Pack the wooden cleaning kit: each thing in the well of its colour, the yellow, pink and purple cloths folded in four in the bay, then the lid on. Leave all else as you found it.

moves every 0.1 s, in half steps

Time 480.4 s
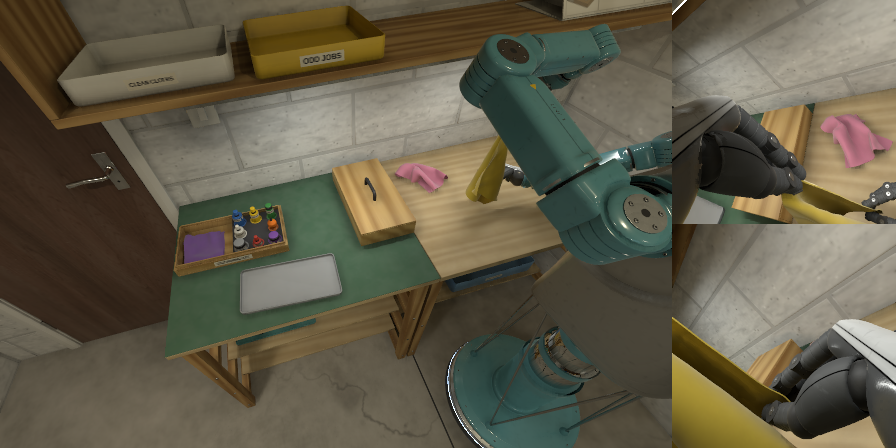C548 R611667445409508460460500592000t515539625i521553626m504553625e717625417 L611610439503600505583500444000t514455625i522450626m503450626e567556386

Rt500505500i500494498m500495500
Rt500502499m500494499
Rt501511496i499492497m500497498
Rt502521492i498486494m500495496
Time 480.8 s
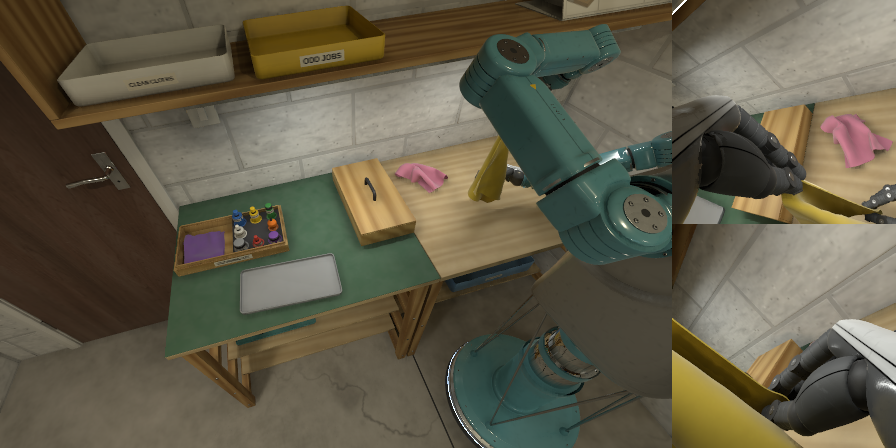C548 R611667445409508460460500591000t514538625i522551626m504549626e717625417 L611610439503600505583500444000t514455625i522450626m503450626e567556386

Rt503528488i497482492m501493495
hold
Rt504525489i496484493
hold
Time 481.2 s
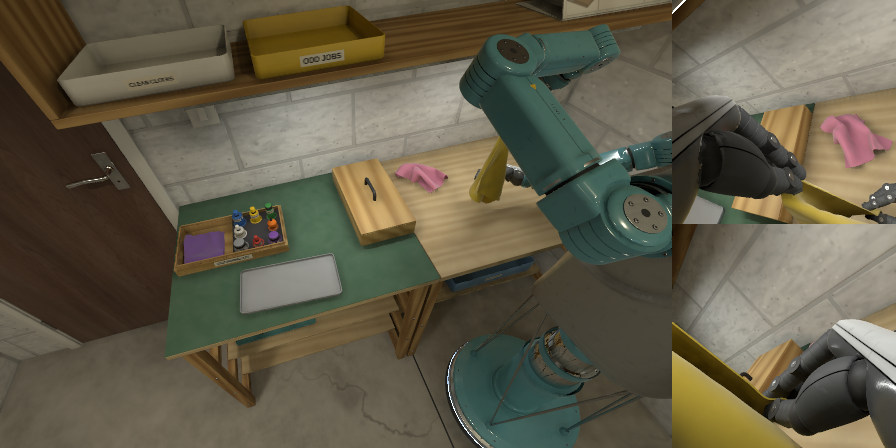C548 R611667445409508460460500591000t514541624i522549625m505550625e717625417 L611610439503600505583500444000t514455625i522450626m503450626e567557386

hold
Rm499492496
hold
hold
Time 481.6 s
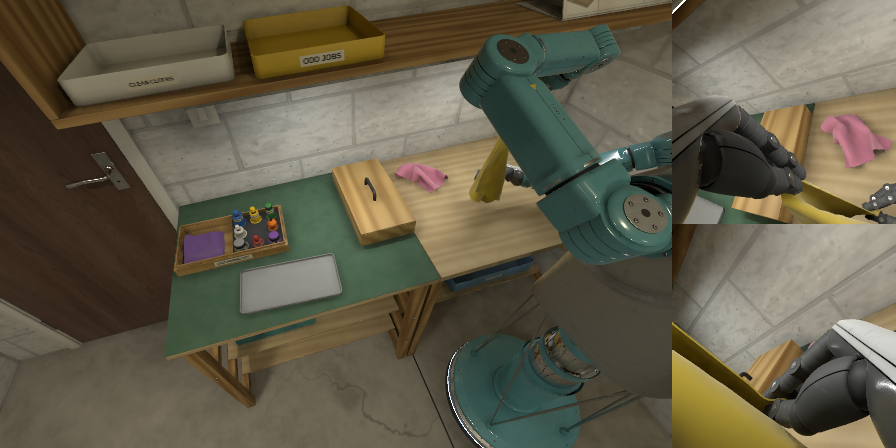C548 R611667445409508460460500591000t513540624i522549625m504550625e718625417 L611610439503600505583500444000t514455625i522450626m503450626e567557386

Rm501492496
Ri497484492
hold
hold
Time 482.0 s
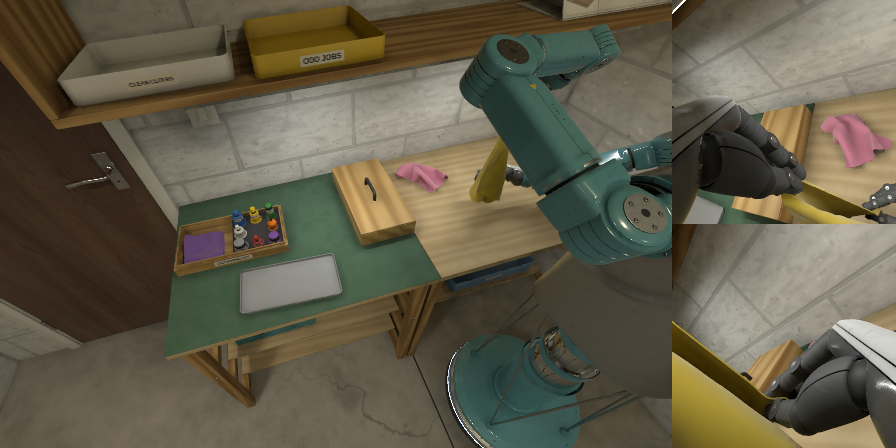C548 R611667445409508460460500591000t514541624i522549625m505550625e718625417 L611610439503600505583500444000t514455625i522450626m503450626e567557386

hold
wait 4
R502500501501500498500
R504498501501500496500 L499500502
R509496505503500495500 L501502502502502499500
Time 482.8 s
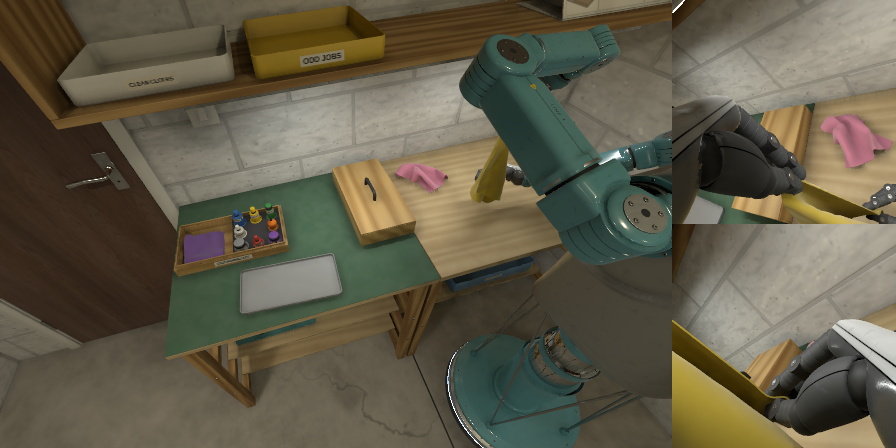C548 R612667445409510460460500592000t514541624i522549625m505550625e718624418 L611610439503600505583500444000t514455625i522450626m503450626e567557386

R512494507504500493500 L501502502503506497500
R516492509505500491500 L501502504503508497500
R520490510506500487500 L500504506503508495500
R527488514506498485500 L502508509505508495500
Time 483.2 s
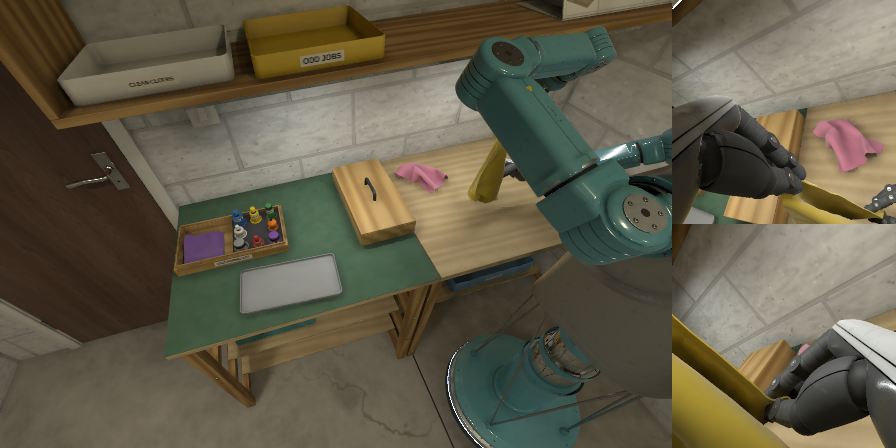C548 R615666447410518461460500592000t514541624i522549625m505550625e723621419 L611611440506600507580499440000t514455625i522450626m503450626e565557386

R531486515507498483500 L502508509508510494500
R535484516510500480500 L499508510508512494500
R537484518510500478500 L501508511508512494500
R537482518510500478500 L501510511508512494500
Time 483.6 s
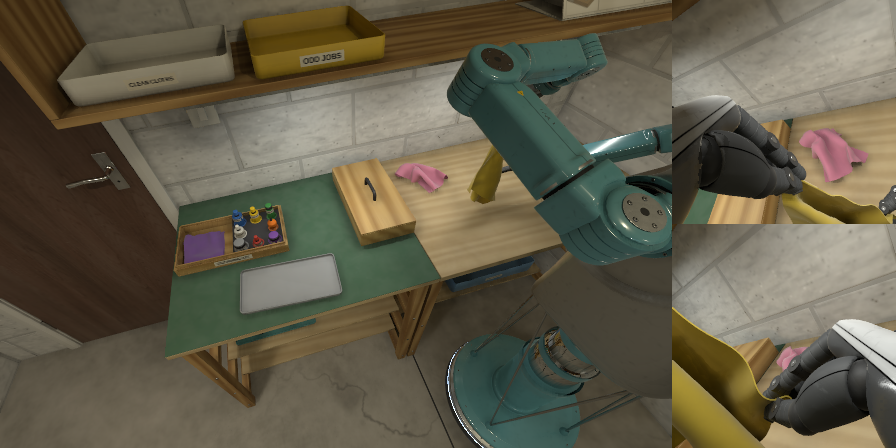C548 R623663450414533462460500591000t514541624i522549625m505550625e730614421 L611612442511599512574500433000t513455625i522450626m503450627e561559385

R537484518508500477500 L503510511506514491500
R535484518508500479500 L503510513506514491500
R535482518508500479500 L501510513508512492500
R537482518510500478500 L503512513508512492500
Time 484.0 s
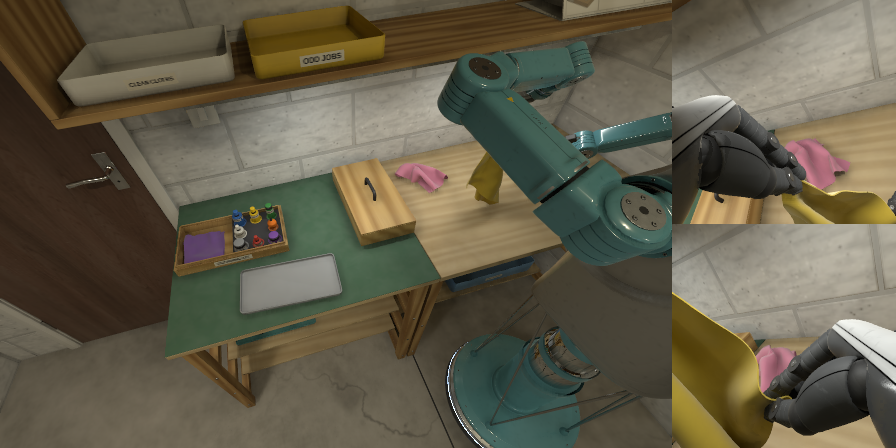C548 R631660454420549465460500592000t514541624i522549625m505550625e736605422 L612615445518597516567499426000t513455625i522450626m503450627e557563383

R536480520510500478500 L502512515506512491500
R534482519508500479500 L502514515506510491500
R536480522508502479500 L502514515506510491500
R536480522508502479500 L504514516506510491500
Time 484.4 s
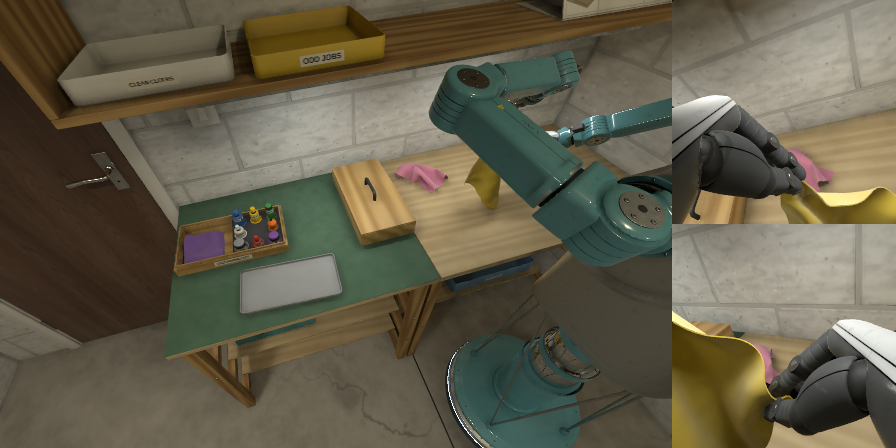C548 R639656459429563470461500592000t514541624i522549625m505550625e739593423 L613617449525595518561499421000t513455625i522450626m503450627e553566382

R534480519508502479500 L506516518506510491500e486514496
R534480521508502477500 L504516518506510491500
R534478521508502479500 L504516518506512491500
R536480522508502479500 L506518518507512489500
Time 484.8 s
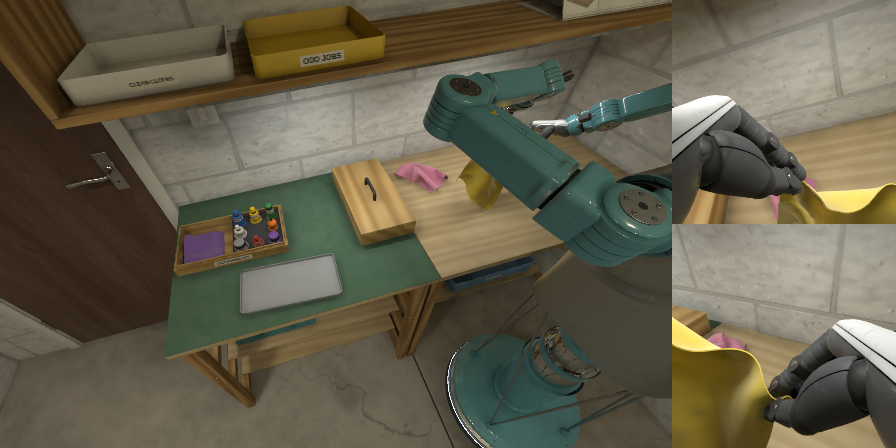C548 R647652464439575475463500593000t514541624i522549625m505550625e739580423 L615621452533592520554499416000t513455625i522450626m503450627e551570382

R536480522508502479500 L505516520507510489500
R534478521508504477500e497454495 L506516518506510491500
R532478521508504477500e502464492 L506516516505510491500
R530480520508502479500e500470494 L506516518505510491500
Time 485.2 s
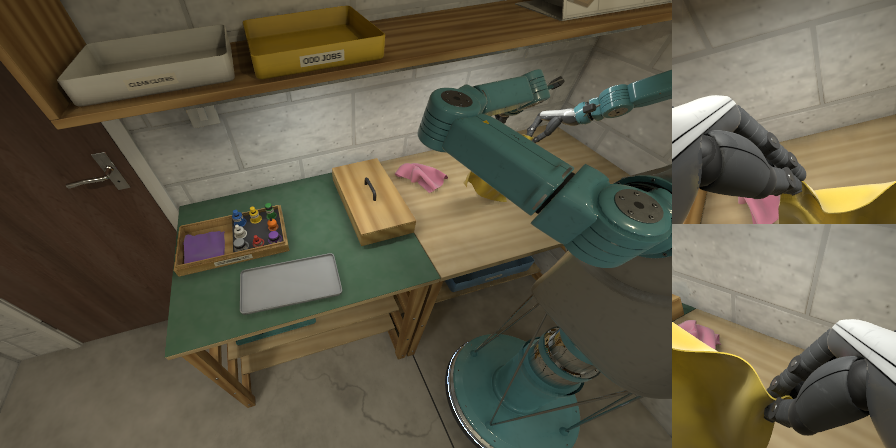C548 R655648469451585481465501594000t514541624i522549625m505550625e739570422 L616624456541589521547499412000t513455625i522450625m503450627e549575381

R529480522508502479500e502472492 L503514519506508491500
R528482520506502479500e503484495 L504518518505508491500
R524480519508502479500e508490494 L506516518505508491500
R522482518508504479500e505492495 L507516519504508493500
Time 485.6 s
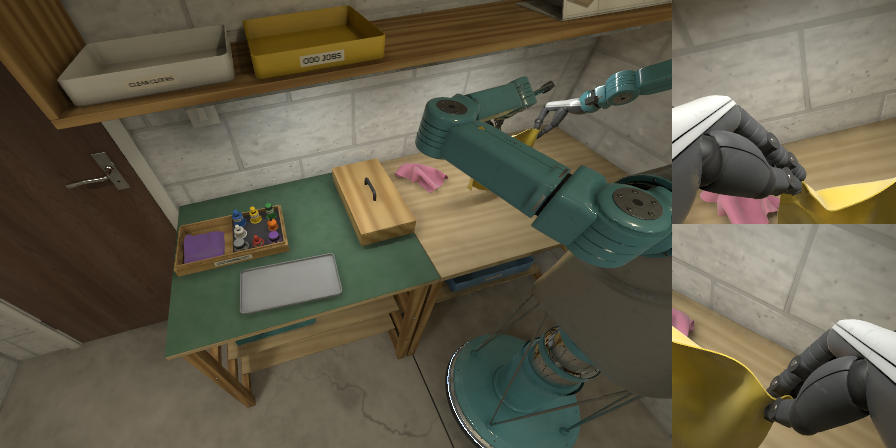C548 R661644474464592487467500594000t514541624i522549625m505549625e740566421 L617628460548585521542499409000t513455625i522450625m503449627e548579381

R522484520506504479500e502500499 L507516519504508493500
R521482522506502479500e502500499 L507514519504508493500
R520482520505502481500e500500500 L506514518502508492500
R520482518507504481500e498500501 L507514519502508492500
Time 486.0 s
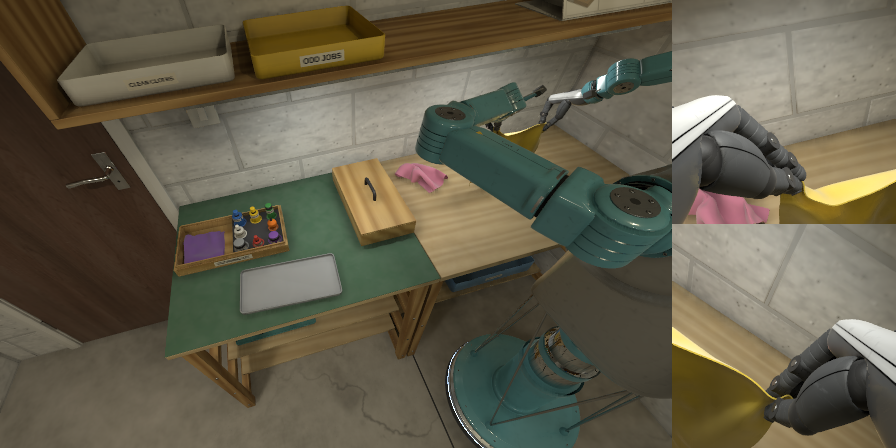C548 R666641479478597492469501595000t514541624i522549625m505549625e740566421 L619631464553582520536499407000t513455625i522450625m503449627e549583382

R520484518508504479500e499506502 L507514519504508493500
R518484517505502481500e497506503 L506514516504508493500
R516486517505502483500e495502503 L506512516502506492500
R513488514506502485500e493498502 L505510514502504494500
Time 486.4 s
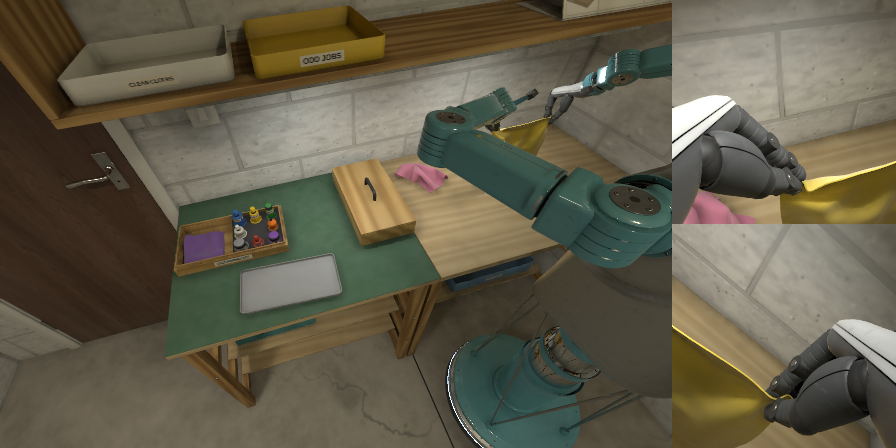C548 R671637483492600497471501596000t514541624i522549625m505549625e739567421 L621633468559579518530500405000t513455625i522450625m503449627e550586383

R511492511504502486500 L503510511501504496500
R508490510503502490500 L504508509503504497500
R506492508502502492500 L502506507503502497500
L501502502501502498500
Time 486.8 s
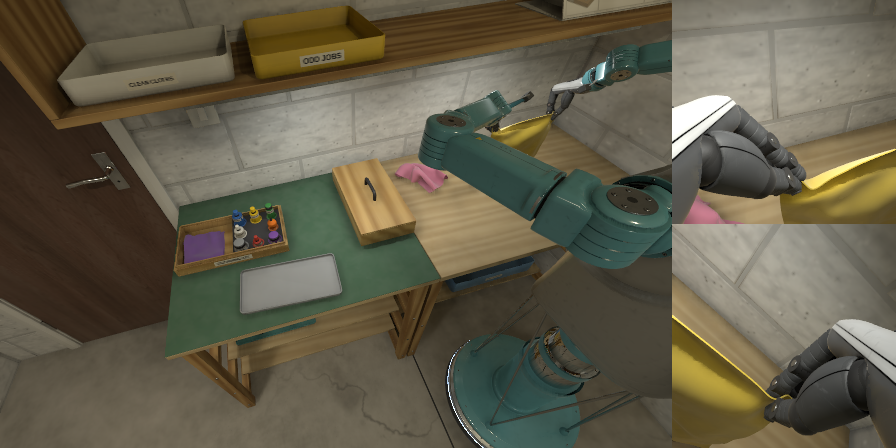C548 R673636485500600499473501596000t514541624i522549625m505549625e738566422 L622635470561577518528500404000t513455625i522451625m503449627e551588383

R502500501501500498500 L501502502
R502500501
L500500500
hold
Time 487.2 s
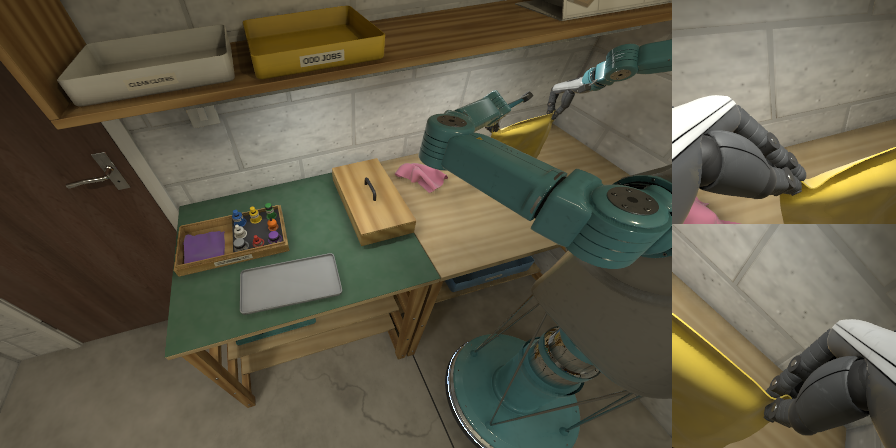C548 R673635485500600500473500596000t514541624i522549625m505549625e738565422 L622636470562577517527500404000t513455625i522451625m503449627e551588384

hold
hold
hold
hold
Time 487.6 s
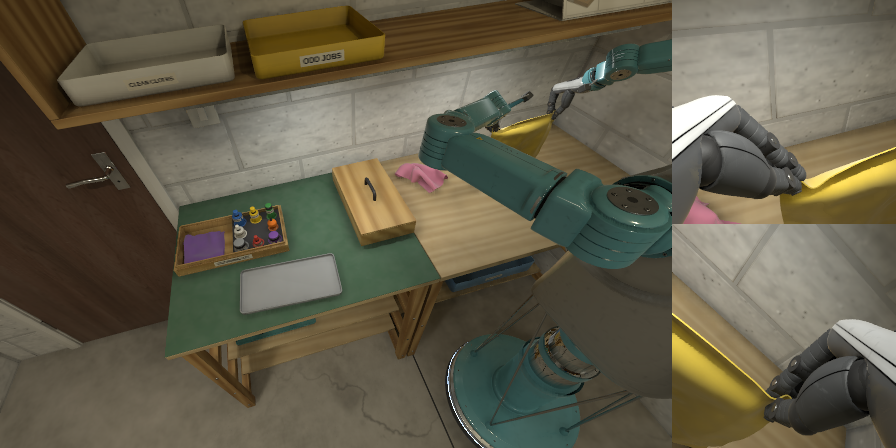C548 R673635485500600500473500596000t514541624i522549625m505549625e738565422 L622635470562577517527500404000t513455625i522451625m503449627e551588384

hold
hold
hold
hold
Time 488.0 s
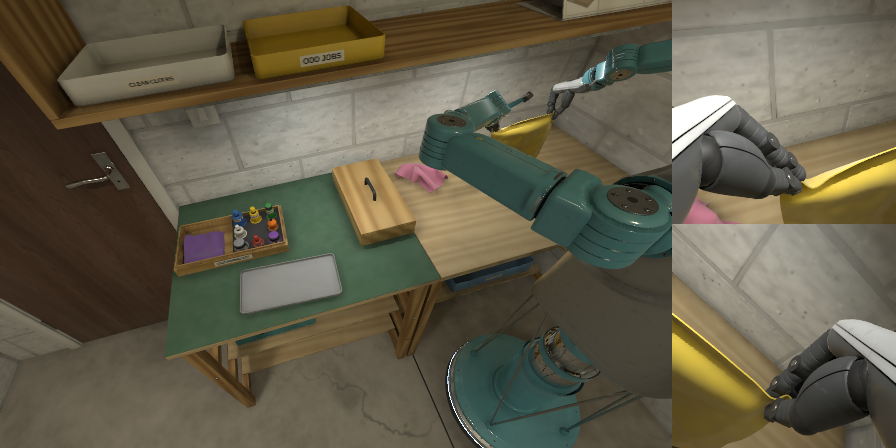C548 R673635485500600500473500596000t514541624i522549625m505549625e738565422 L622635470562577517527500404000t513455625i522451625m503449627e551588384

hold
hold
hold
hold
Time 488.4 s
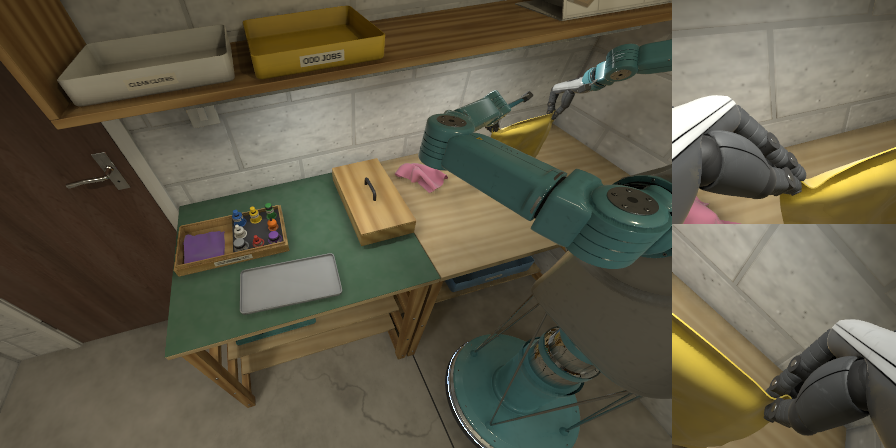C548 R673635485500600500473500596000t514541624i522549625m505549625e738565422 L622635470562577517527500404000t513455625i522451625m503449627e551588384

hold
hold
hold
hold
hold
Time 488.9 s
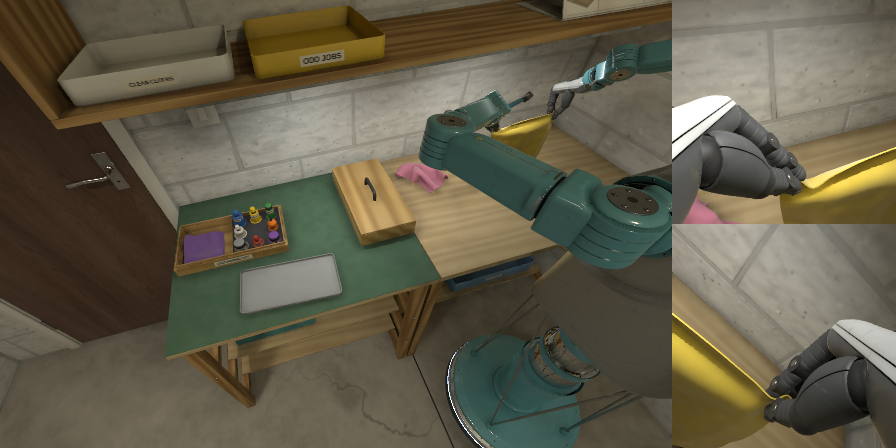C548 R673635485500600500473500596000t514541624i522549625m505549625e738565422 L622635470562577517527500404000t513455625i522451625m503449627e551588384

R501502496 L501504496501500498500
R504506493 L500506492
R505510489 L501510488501500498500
R506512485e518516496 L502512484501500496500
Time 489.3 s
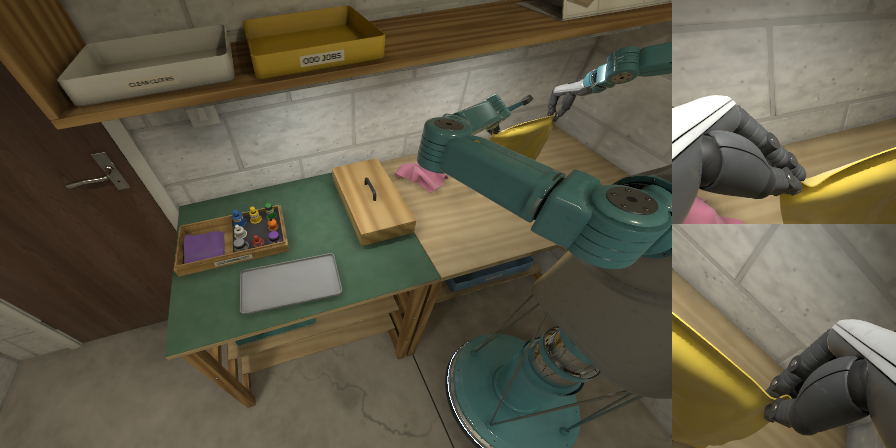C548 R674637483500600500473500596000t514541624i522549625m505549625e739566421 L622637468563576518527500404000t513455625i522451625m503449627e550590383

R509514484 L501514482501500496500
R509512484502500501500 L501512482501500496500
R507512481 L503514480
R508512477 L504514476
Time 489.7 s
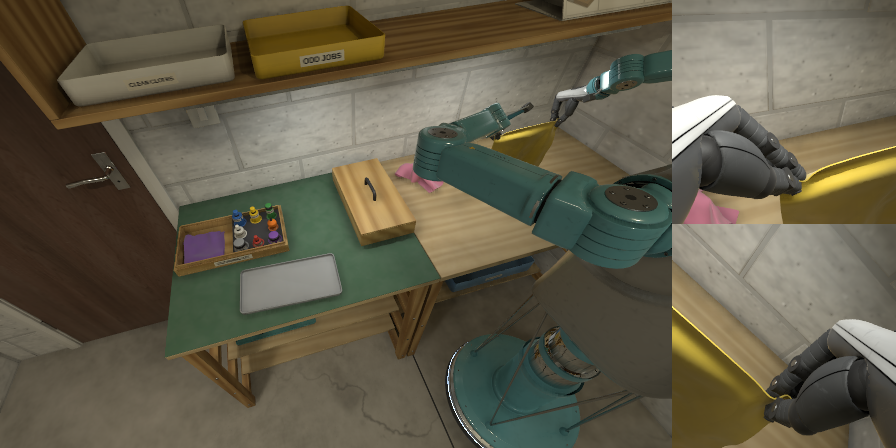C548 R676640479500600501473500596000t514541624i522549625m505549625e742568420 L623640464564574518528500404000t513455625i522451625m503449627e548593381

R510514472 L506514470
R510512470 L508512469e488510491
R508512469 L508512469e490510491
R508512469 L506512469e489512489
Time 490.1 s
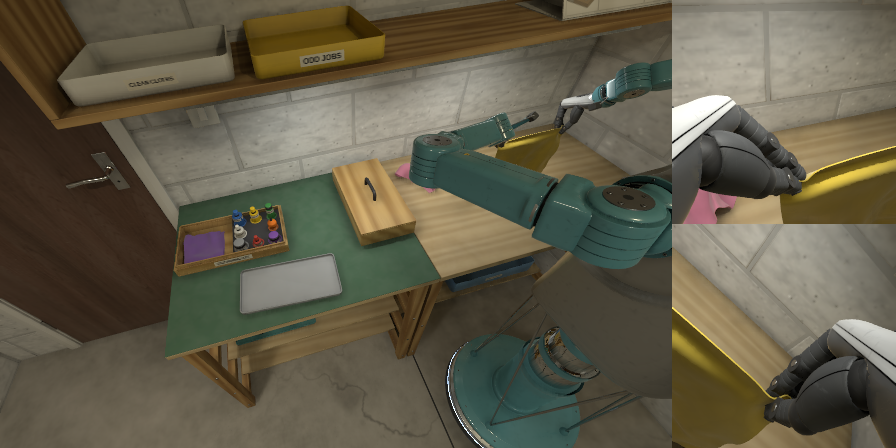C548 R678642473500600501473499596000t514541624i522549625m505549625e746570418 L625643458564574518528500404000t513455625i522451625m503449627e546596378

R509512467 L506512469e489514487
R511512468 L508514469e490514489
R508512469 L508514469
R508516469 L508516469
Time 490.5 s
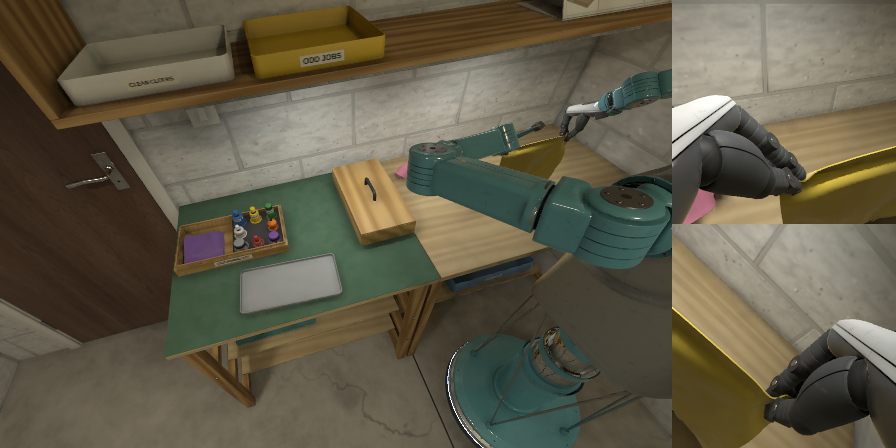C548 R680645466500600501473499596000t514541624i522549625m505549625e750571416 L626645451564574518528500404000t513455625i522451625m503449627e544599376

R508518469 L508516469
R510520470 L507520467
R510522470 L506522469
R508524469 L508522471
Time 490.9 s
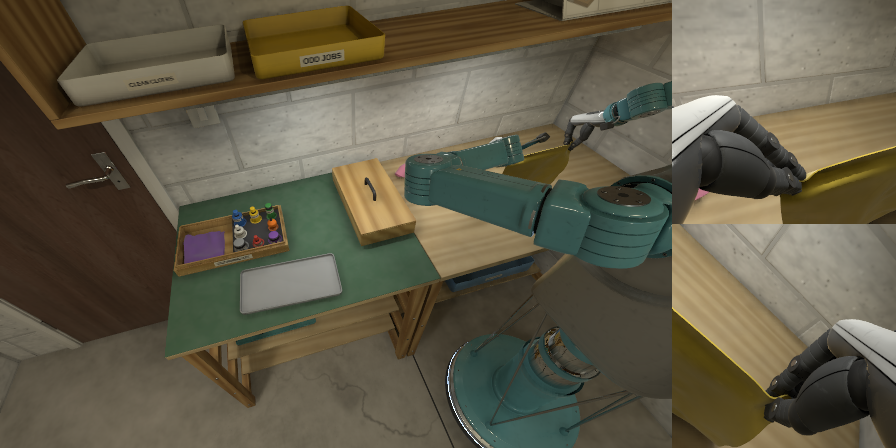C548 R682650459500600501473499596000t514541624i522549625m505549625e753574415 L628650444564574518528500404000t513455625i522451625m503449627e543604374

R508524469 L508524469
R508524469e517530490 L508524469
R510524470e520526489 L508524471
R510524472 L508524471
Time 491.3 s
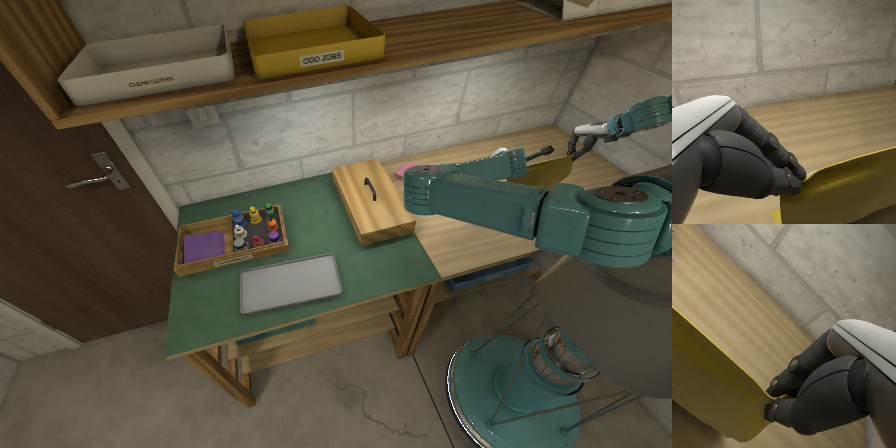C548 R684655453500600501473499596000t514541624i522549625m505549625e757579413 L630655438564574518528500404000t513455625i522451625m503449627e542609371

R508524471 L506524469
R508524469 L506524469e497516489
R508524469 L508524471
R508524471 L508524471
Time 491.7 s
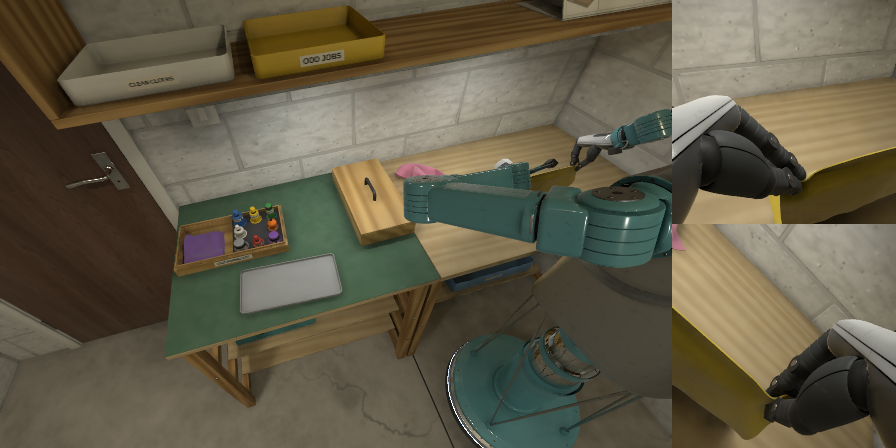C548 R685660446500600501473500596000t514541624i522549625m505549625e759582412 L632660431564574518528500404000t513455625i522451625m503449627e542613369

R508524471 L508524469
R508524469 L508524469
R508524469 L508524469
R509522473e514526487 L508522471
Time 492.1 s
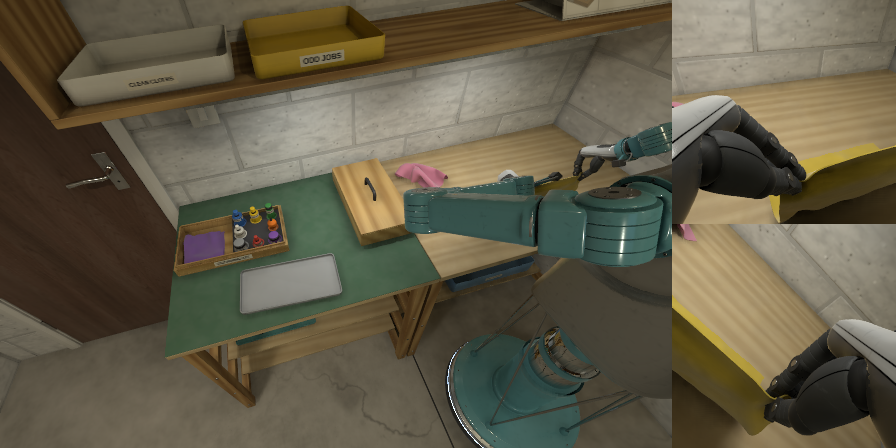C548 R687665440500600501473500596000t514541624i522549625m505549625e760586410 L634665424564574518528500404000t513455625i522451625m503449627e543618365

R508516479 L504518478
R503510488 L501510488
R501504496 L501504496
R501502498 L501502498
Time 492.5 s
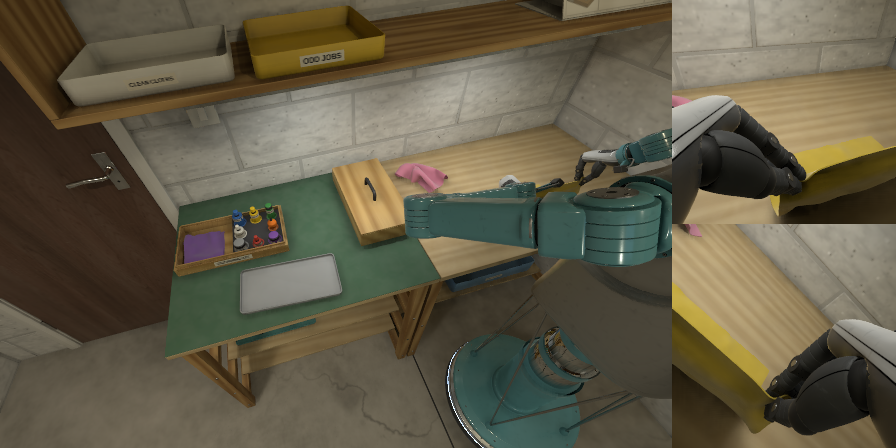C548 R688667437500600500473500596000t514541624i522549625m505549625e762589409 L635667422564574518528500404000t513455625i522451625m503449627e543621364

hold
hold
hold
hold
R500506506 L498506506
